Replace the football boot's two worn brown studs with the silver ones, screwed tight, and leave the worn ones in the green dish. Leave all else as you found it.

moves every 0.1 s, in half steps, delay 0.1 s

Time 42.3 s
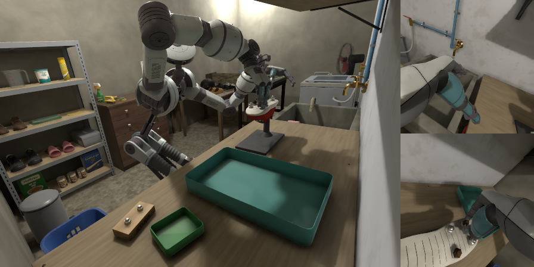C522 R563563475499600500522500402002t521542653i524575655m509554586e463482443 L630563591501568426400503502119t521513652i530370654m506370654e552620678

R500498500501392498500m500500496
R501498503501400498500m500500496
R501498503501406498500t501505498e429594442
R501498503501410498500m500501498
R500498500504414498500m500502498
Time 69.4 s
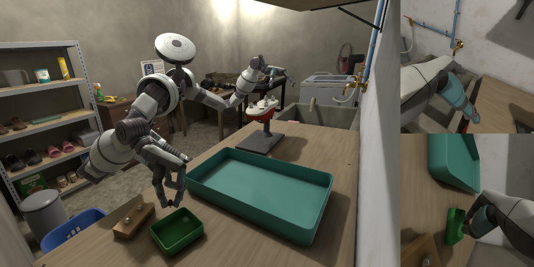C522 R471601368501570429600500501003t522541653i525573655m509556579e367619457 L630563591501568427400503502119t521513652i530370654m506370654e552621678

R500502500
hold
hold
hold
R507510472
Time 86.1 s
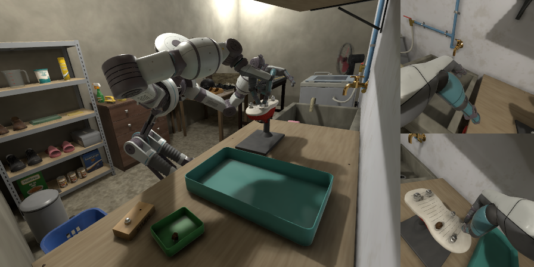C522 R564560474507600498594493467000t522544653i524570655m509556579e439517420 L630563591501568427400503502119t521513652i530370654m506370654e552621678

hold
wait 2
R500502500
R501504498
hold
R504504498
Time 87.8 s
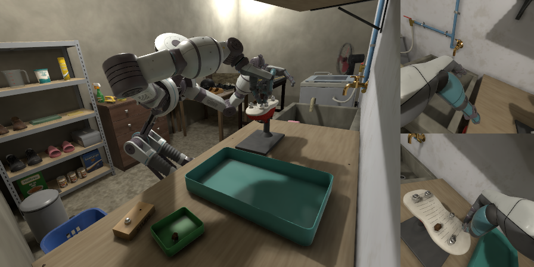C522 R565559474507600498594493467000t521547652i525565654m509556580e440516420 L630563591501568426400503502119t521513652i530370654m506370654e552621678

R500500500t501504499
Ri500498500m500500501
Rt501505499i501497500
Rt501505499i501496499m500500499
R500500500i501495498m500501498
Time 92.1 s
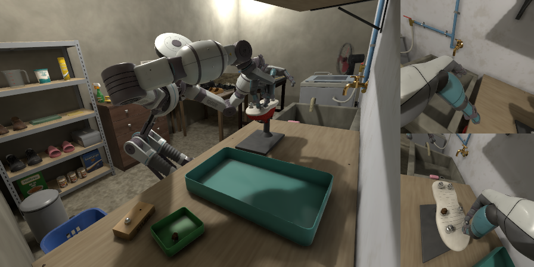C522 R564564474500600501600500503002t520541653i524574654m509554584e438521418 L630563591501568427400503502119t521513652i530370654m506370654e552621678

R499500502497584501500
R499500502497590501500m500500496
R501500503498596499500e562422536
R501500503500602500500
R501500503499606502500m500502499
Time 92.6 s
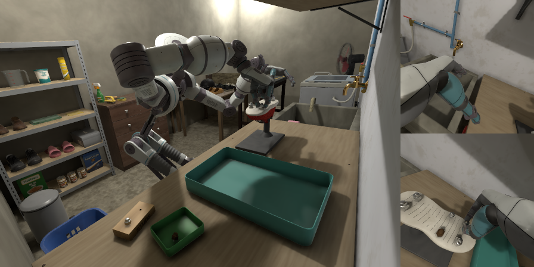C522 R564564474501600501577500436002t520541653i524573654m509554579e446509423 L630563591501568427400503502119t521513652i530370654m506370654e552620678

R501500503498612503500e606414569
R500502504498616503500
R501502503498616503500
R501502503500616504500i501494498e599458569
R502502504500592504500t501503499i500497499
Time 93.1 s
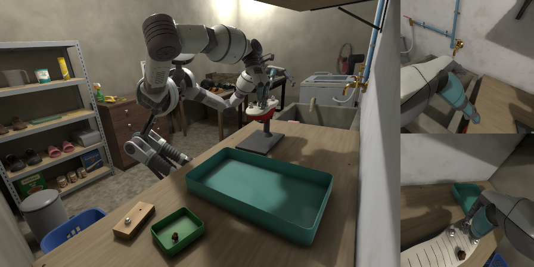C522 R564563474502600501487501401003t520541653i524574654m509556579e470490439 L630563591501568427400503502119t521513652i530370654m506370654e552620678

R501502503500554504500t499500500i499500500
R499500502499508502500t500499500i500501500
R499502502499468502500t501499500e485508486
R500500500499432502500t501499500
R499500497500406500500t501498500i500501500
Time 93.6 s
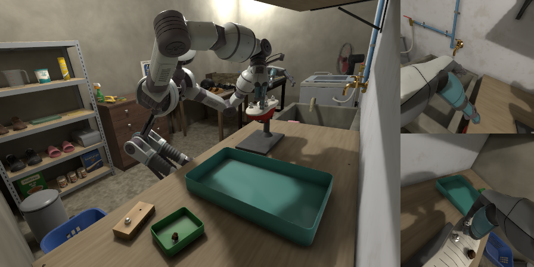C522 R564564475500600500470500405005t520541652i524576655m509556579e478487445 L630563591501568426400503502119t521513652i530370654m506370654e552621678

R499498497500390500500t500497500i500502500e410544436
R498498499500386500500
R498498499501386498500
R499500497501390498500m500499504e399588431
R499500497501396498500t501499500i500501500m500498508
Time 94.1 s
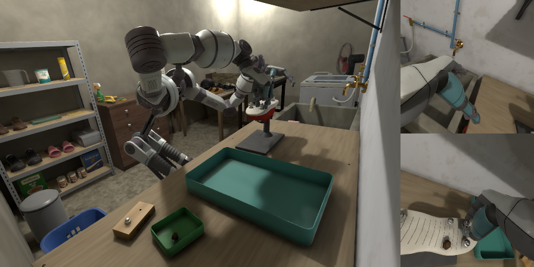C522 R564563474499600500561501421009t520538653i524578655m509556579e457499430 L630563591501568426400503502119t521513652i530370654m506370654e552621678

R501500498501402498500m500498509
R501500498502406497500t501499501m499501505
R501498498502410497500i499501500m499501504e452572472
R501498498503416499500m500500503
R503500499503418499500m500500503
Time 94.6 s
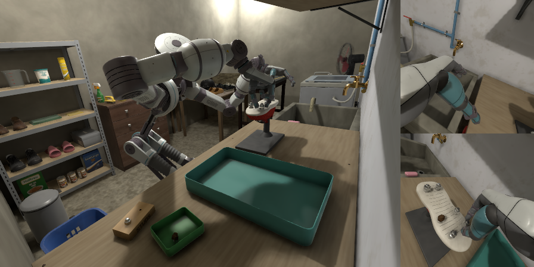C522 R564563474500600499600500494011t521536653i523580655m508555589e439518419 L630563591501568426400503502119t521513652i530370654m506370654e552621678

R503500499503418499500m500500502
R503500499502418501500m500500502e517526494
R503500499502416501500
R502502501502414501500m500500502
R502500501502414501500t500502500m500500501
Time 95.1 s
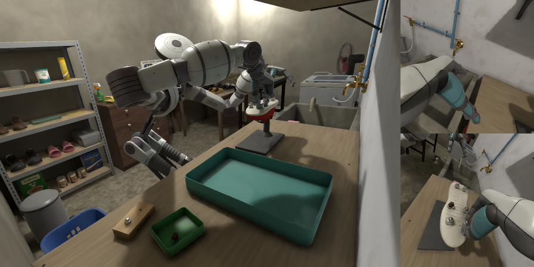C522 R565564474500600499573501568010t521536653i523580655m509555592e443525418 L630563591501568427400503502119t521513652i530370654m506370654e552621678

R502500501502432501500t500505500i500496500
R502500501503460502500t500506500
R499500502501482503500t500505500i501495500
Rt500501500
Rt500504498i500497499m500500499
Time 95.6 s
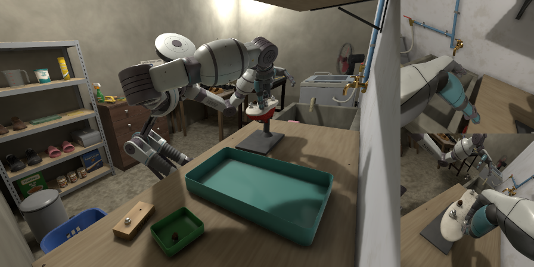C522 R564563474500600500546500589004t521541654i524576655m509555593e450524419 L630563590501568427400503502119t521513652i530370654m506370654e552621678

Rt501508497i501495498m500499496
hold
Rt502508498i501495499m500500496
Rt501509498i500494499m500500496
R502498501500518500500m500500496
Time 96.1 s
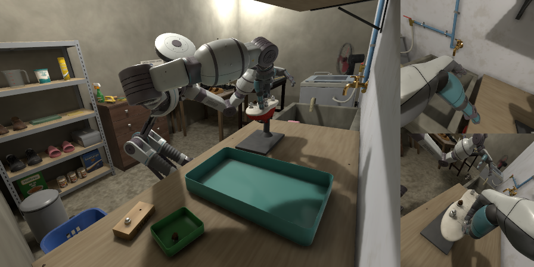C522 R564564474500600500546500589002t521542653i524574655m509554588e450524419 L630563591501568427400503502119t521513652i530370654m506370654e552621678

R500498500502540501500i501494498m500500496
R498498499501560498500m500500496
R498500499501574498500e450506494
R500498500501580498500m500500496
R500498500501582498500
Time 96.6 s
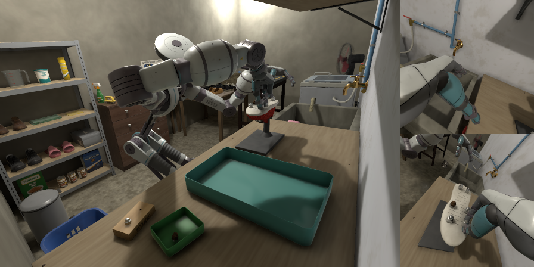C522 R564564474499600501585500553002t521542653i524574654m509554582e441524418 L630563591501568426400503502119t521513652i530370654m506370654e552621678

R499498502500582500500
R499498502498582499500t502508498m500501498e493480505
R499498502498584499500
R500498500499586497500
R499498502498588499500
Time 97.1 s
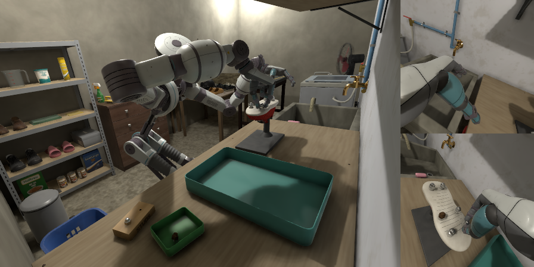C522 R564564474499600501599501489003t521542653i524575654m509555579e438520419 L630563590501568427400503502119t521513652i530370654m506370654e552620678

R501500503500592500500e554430531
R501500503499596502500
R501500503499604502500
R501500503498610503500e602408567
R501500503498614503500
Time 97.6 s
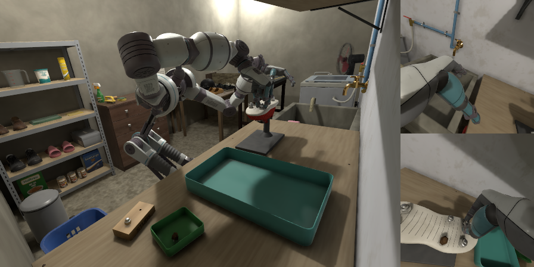C522 R564564474501600502557501418002t521542653i524575654m509555579e451502427 L630563590501568427400503502119t521513652i530370654m506370654e552621678

R501502503498616503500
R501500503498616503500e605448573
R501502503498610503500t502506499i500495499
R501502503498576503500t501502500i500498500
R499500502498536503500t500499500i500501500
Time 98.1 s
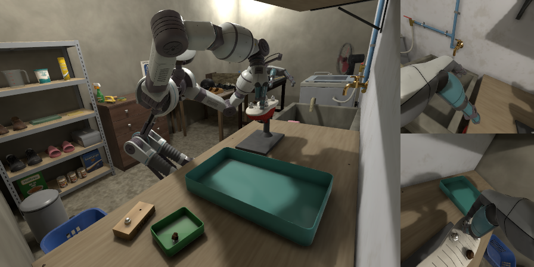C522 R564563474502600500459501409003t521543653i524576655m509555579e478486446 L630563591501568427400503502119t521513652i530370654m506370654e552620678

R498500499500490504500
R498502499501456503500t500499500e475512479
R498500499500422500500t500499500i500501500
R499500497500398500500t500497500i500503500
R499498497500386500500e406552431
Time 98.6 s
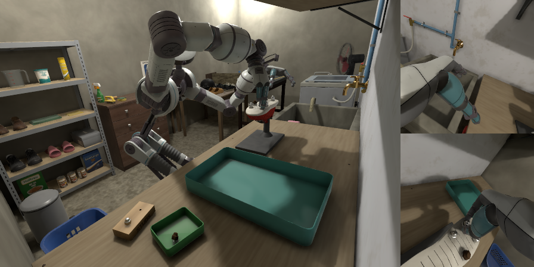C522 R564564474500600500493500400005t521541653i524577655m509555579e474488442 L630563591501568426400503502119t521513652i530370654m506370654e552621678

R498498499498384499500
R499500497499388497500t500498500m500499503
R499500497501392498500m500500507e404594434
R501500498501398498500t501498500m500498509
R501500498501404498500i499500500m500498506
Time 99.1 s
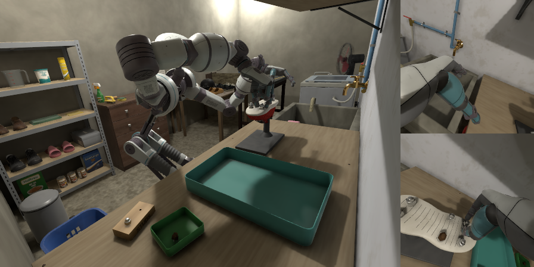C522 R564564474499600499580500439009t520537653i524580655m509555583e450504426 L630563591501568426400503502119t521513652i530370654m506370654e552620678

R500498500501408498500m500498505
R501498498503412499500m500500503e457564475
R501500498503416499500m500500503
R502502497503418499500m500501502
R503500499503418499500m500501502
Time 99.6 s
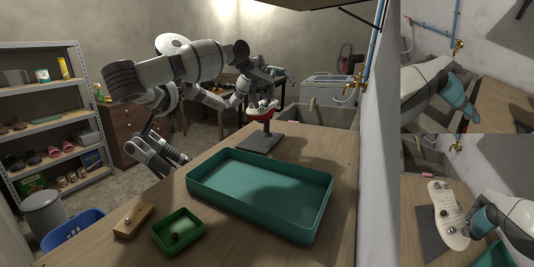C522 R564564474500600499598501521010t521536653i523580655m509553591e438522418 L630563591501568427400503502119t521513652i530370654m506370654e552621678

R503500499502418501500e524522495
R502500501502418501500m500501502
R502502501502416501500
R502500501502418501500t500502500i500499500
R503500502502442501500t500505500i501496500
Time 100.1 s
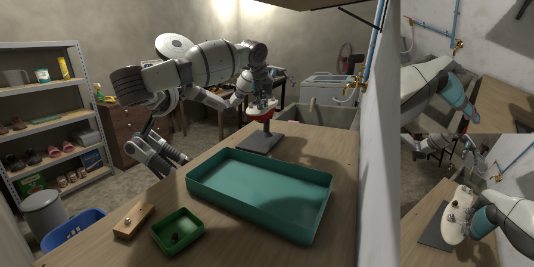C522 R564564474501600499564500577010t521536653i523580655m509554593e444525418 L630563591501568427400503502119t521513652i530370654m506370654e552621678

R502500501502468504500
R499500502501488503500t500505500i501496500
Rt500499500i500496500
Rt500503499i500498499m500500499
Rt501506498i500496498m500500496
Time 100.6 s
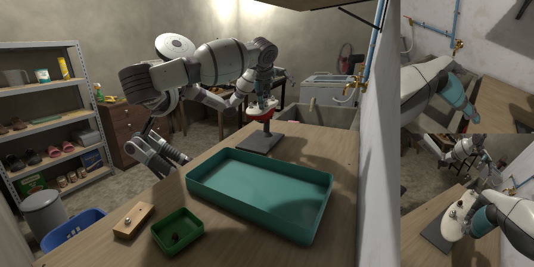C522 R565564474500600500546500589005t521539654i524575655m509554593e450524419 L630563591501568427400503502119t521513652i530370654m506370654e552621678

Rt501505499i500498499
Rt501506499i501497500m500500496
R500500500500504500500i500497500m500500496
R500500500500522500500m500500496
R500500500500546500500m500500496
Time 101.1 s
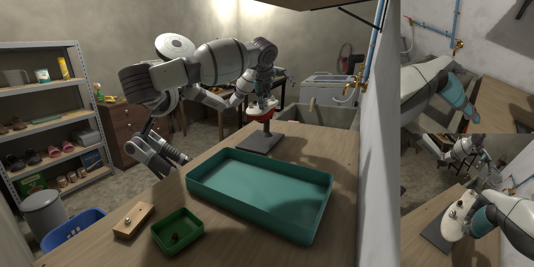C522 R565564474500600500551500586003t521541653i524574655m509554586e449524419 L630563591501568427400503502119t521513652i530370654m506370654e552621678

R498498499501566498500i501496499m500500496
R498500499501576498500t501506498e450506494
R498500499501580498500t501508498i501494498m500501497
R500500500501582498500i501493498m500501497
R500498500501582498500
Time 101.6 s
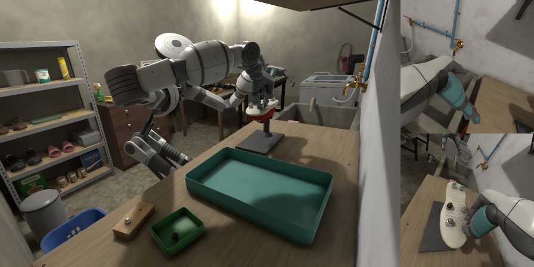C522 R564564474499600500590500543003t521542653i524574655m509555582e440524418 L630563591501568426400503502119t521513652i530370654m506370654e552621678

R499498502500582500500m500501498e496476507
R499500502498584499500
R499500502498586499500
R499498502498588499500
R499500502499592502500e560428533
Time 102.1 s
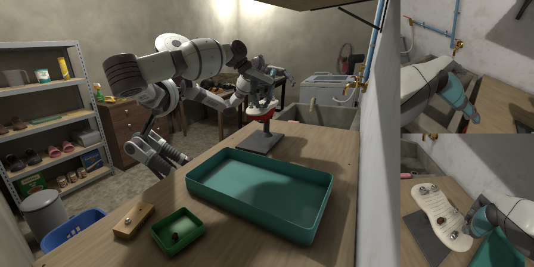C522 R564564474500600501595500470003t521542653i524574655m509556579e439516420 L630563591501568427400503502119t521513652i530370654m506370654e552621678

R499500502499598502500
R501502503499606502500
R501500503499614502500
R501502503498616503500e611420576
R501502503498616503500
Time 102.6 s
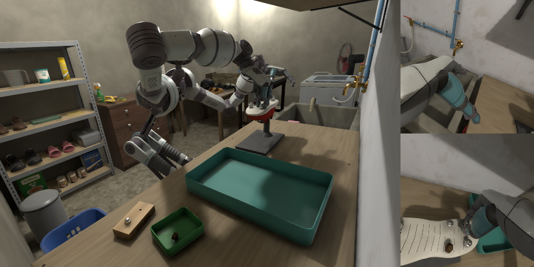C522 R564564474502600502523501403003t521542653i524574655m509556579e463492435 L630563591501568427400503502119t521513652i530370654m506370654e552620678

R501502503498616503500
R501502503500602504500t501504499i500496499e584472558
R501502503500564504500t500501500i500499500
R500502500500520504500t500499500i500501500
R497500501498480503500
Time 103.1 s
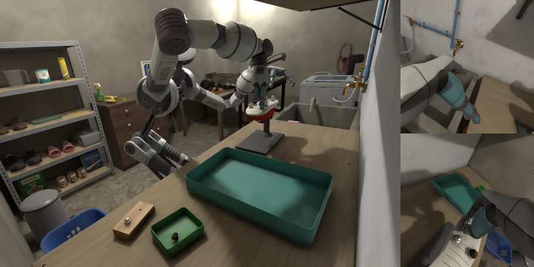C522 R564564474501600500457501410005t520541653i524575655m509556579e478485447 L630563591501568427400503502119t521513652i530370654m506370654e552621678

R498502499499446502500t501499500i500501500
R500500500500414500500t501499500i500501500e439526453
R499500497500394500500t500496500i499504500
R499498497500384500500
R498498499500384500500t500497500m500500501e396574425
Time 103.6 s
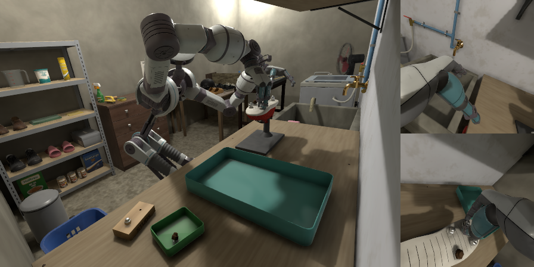C522 R564564474500600500519500402009t521538653i524578655m509556579e468490439 L630563591501568426400503502119t521513652i530370654m506370654e552621678

R498498499501388498500m500501504
R499500497501394498500m500498508
R501500498501400498500m500499505
R501498498501404498500m499499507e435588457
R501498498502410497500t501500500m499500506
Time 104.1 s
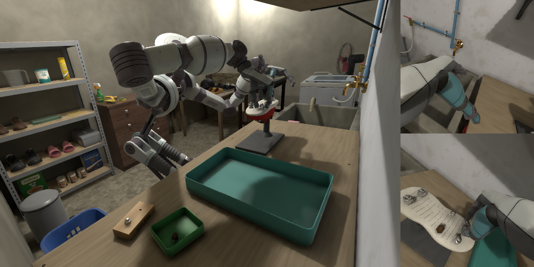C522 R564564474499600499594501466011t521536653i523580655m509555586e442513421 L630563591501568426400503502119t521513652i530370654m506370654e552621678

R502500497504414498500m500499505
R501500498503416499500m500500503
R503500499503418499500m500500502
R503500499502418501500
R503500499502418501500e524518495
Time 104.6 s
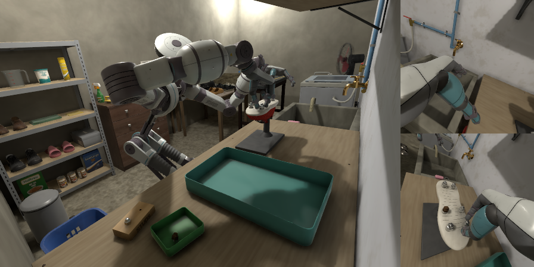C522 R564564474500600499595500532011t521536653i523580655m508554592e438522418 L630563591501568427400503502119t521513652i530370654m506370654e552621678

R502500501502416501500
R502502501502414501500
R503500502502424501500t500503500i501497500
R503500502502450501500t500505500i501494500
R502498501502476501500t500505500
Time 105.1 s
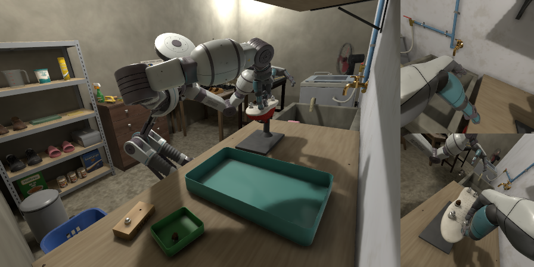C522 R565564474500600500552500586009t522538653i524579655m508554593e447523418 L630563591501568427400503502119t521513652i530370654m506370654e552620678

R498498499502492501500t500502500i500495500
Rt500503499i500498499m500500499
Rt500505498i500495498m500499496
Ri501495498
Rt501506499i501493499m500500496
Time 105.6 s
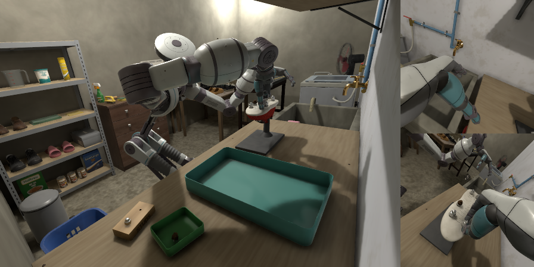C522 R565564474500600500546500589004t521540653i524575655m508554590e450523419 L630563591501568427400503502119t521513652i530370654m506370654e552620678

Rt500504499i500496499m500500496
Rm500500496
Ri501496499m500500497
R500500500500518500500
R500500500500542500500
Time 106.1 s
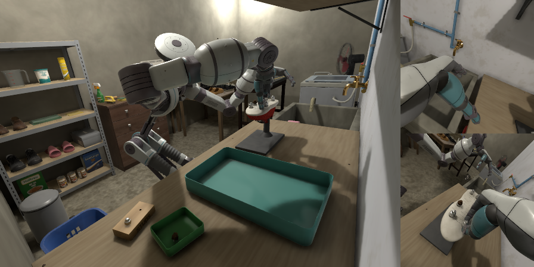C522 R565564474500600500547500588004t521540653i524574655m509554585e450523419 L630563591501568427400503502119t521513652i530370654m506370654e552620678

R498498499500562500500e451508492
R498498499500574500500t501505499
R498500499501580498500t501506499i500495498
R498498499499582497500t502506499i501494498m500501498
R497498501499580497500t502507498i501494498m500501497e477488503
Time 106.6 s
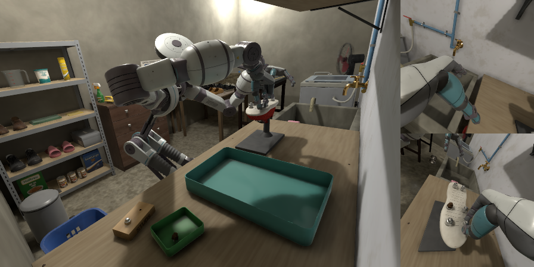C522 R565564474499600501589500546003t521540653i524574655m509554585e440523418 L630563591501568426400503502119t521513652i530370654m506370654e552621678

R499498502500580500500t502507498i501492498m500500497
R499500502500582500500t502508498m500500497
R499498502498584499500m500501497
R499498502498588499500e535442523
R499500502498592499500
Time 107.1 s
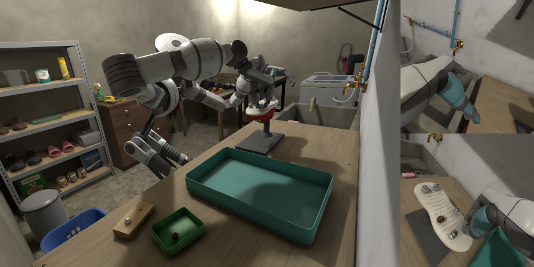C522 R564564474500600501597500475003t521541653i524574655m509556580e439516420 L630563591501568427400503502119t521513652i530370654m506370654e552621678

R501500503499596502500
R501500503499604502500e588406556
R501502503499612502500
R501502503498616503500
R501502505498616503500e611432579
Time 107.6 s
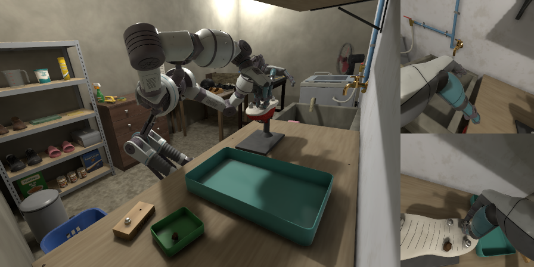C522 R564564474502600502539501408004t521541653i524574655m509556579e456496431 L630563591501568427400503502119t521513652i530370654m506370654e552620678

R501502505498616503500
R501502503500610504500t501506499i501494498
R501502503500576504500t501502500i500498500
R501502503498534503500t500499500i500501500
R499502502499490502500e502504497
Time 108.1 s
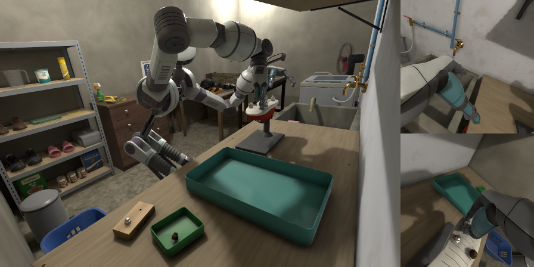C522 R564564474501600500457501410004t521541653i524575655m509556579e477484447 L630563591501568427400503502119t521513652i530370654m506370654e552621678

R500502500501456503500t501498500
R499502497501422503500t501498500i500500499
R498500499500398500500t501496500i500503500e420536442
R498498499499386497500t500497500i499503500
R499498497499386497500i499503500
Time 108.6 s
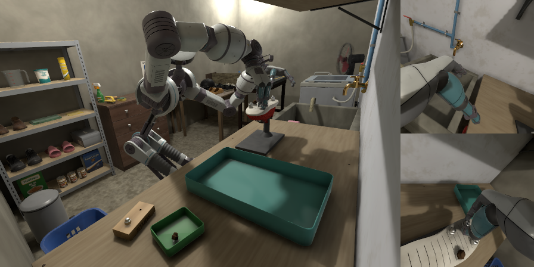C522 R564564474499600500524500403010t521537653i524578655m509556579e464491437 L630563591501568426400503502119t521513652i530370654m506370654e552621678

R499498497499388497500m500500502e399584427
R500500500501392498500i500501500m500498505
R501500498501398498500m500499509
R501498498501404498500m500500506
R501498498501408498500m500500503e444580465
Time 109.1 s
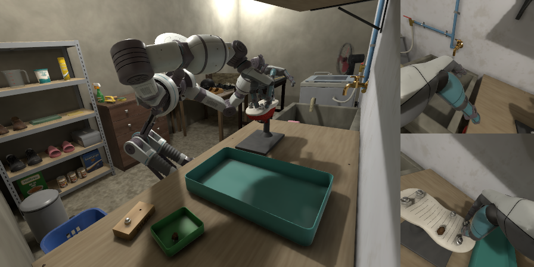C522 R564564474499600499589500454010t521537653i523580655m509554586e446507424 L630563591501568426400503502119t521513652i530370654m506370654e552621678

R501498498503414499500m500500503
R502500497503416499500m500500503
R503500499503418499500
R501500498503420499500m500500503
R500500500502422501500e520524493
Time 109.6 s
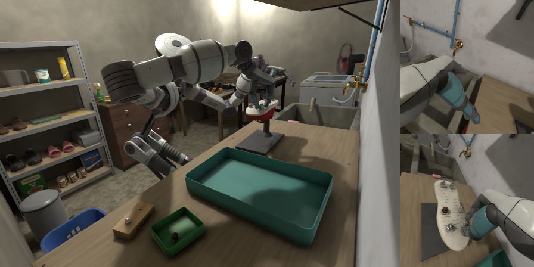C522 R564564474500600499594500535011t521537653i523580655m509555590e438522418 L630563591501568427400503502119t521513652i530370654m506370654e552621678

R502500501502420501500m500500502
R502502501502416501500m500500501
R503502499502418501500t500501500i500498500m500500501
R502500501502440504500t500504500i500495500
R502500501502466504500i500495500
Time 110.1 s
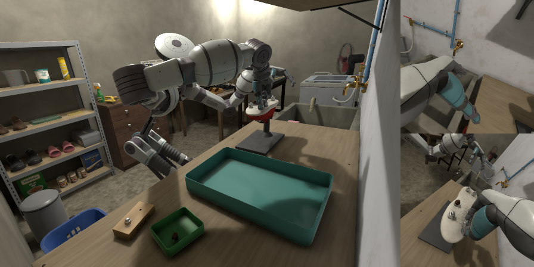C522 R565564474501600499554500584010t521537653i523579655m509554593e446524418 L630563591501568427400503502119t521513652i530370654m506370654e552620678

R501498503501486503500t500504500i501494500
Rt500501500i500498500
R499500502500500500500t501503499i501496499m500500498
R500500500t501505498i501495498m500499496
Rt501508498i501493498
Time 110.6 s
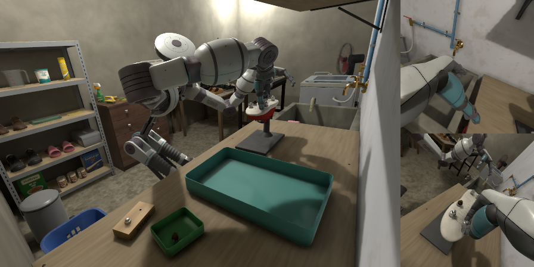C522 R565564474500600500546500589005t521540653i524574655m509554592e450523419 L630563591501568427400503502119t521513652i530370654m506370654e552620678

Rm500500496
R500498500500502500500m500500496
R498498499500520500500m500500496
R498500499500544500500m500500496
R498498499500566500500
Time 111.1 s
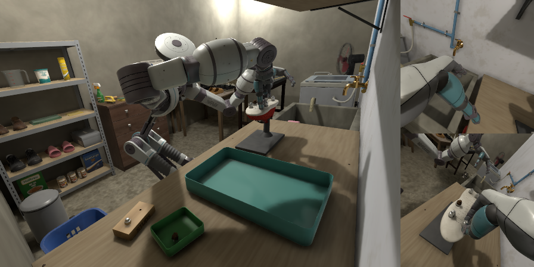C522 R565564474500600500554500584003t521540653i524574655m509554585e449523419 L630563591501568427400503502119t521513652i530370654m506370654e552620678

R498498499501576498500m500500496e450506494
R498498499501580498500t501508498i501493498
R498500499501580498500i501492498m500501497
R499498502501580498500m500501498
R499498502499582497500m500501498e491478507
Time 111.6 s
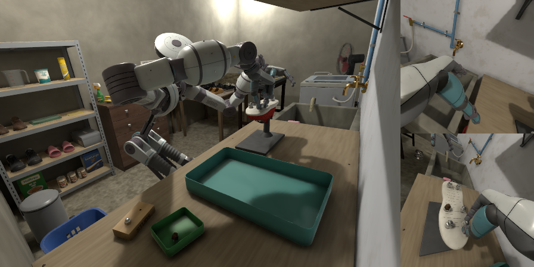C522 R564564474499600501595500532003t521541653i524574655m509555580e438522418 L630563591501568426400503502119t521513652i530370654m506370654e552620678

R499498502498584499500t502508498
R500500500500584500500
R499500502500588500500
R499500502497592501500e554424534
R501500503497596501500
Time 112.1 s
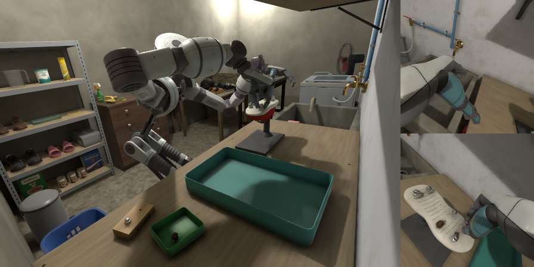C522 R564564474500600502591500458003t521541653i524574655m509555579e440512421 L630563590501568427400503502119t521513652i530370654m506370654e552620678

R501500503499604502500
R501500503499612502500
R501502503498616503500e611416579
R501502503498618503500
R501502503498618503500
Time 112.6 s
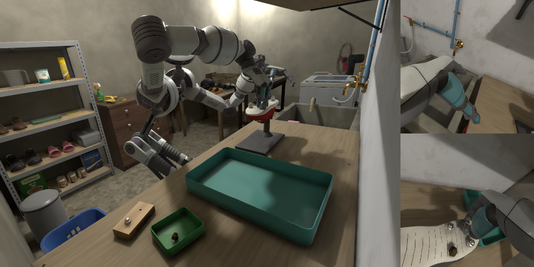C522 R564564474501600501518501402003t520541653i524573655m509555579e461491436 L630563591501568427400503502119t521513652i530370654m506370654e552621678

R501502503498608503500t503506499i501495499e591468562
R500502504500572504500t501502500i500499500
Rt500499500i500501500
R497502501501486503500
R498502499499452502500t500498500
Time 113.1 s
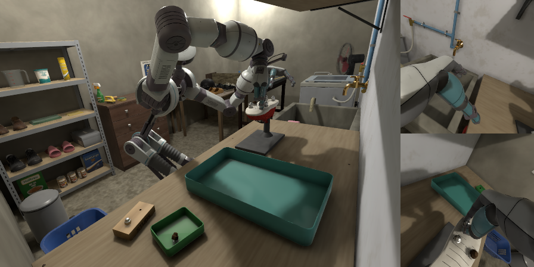C522 R564564474501600500457500410004t520540653i524575655m509555579e478484448 L630563591501568427400503502119t521513652i530370654m506370654e552621678

R500502500500420500500i499501500
R500500500500398500500t500496500i499503500e420538439
R499500497500386500500i499504499
R499498497499384497500t500498500
R499498497499388497500m500500502
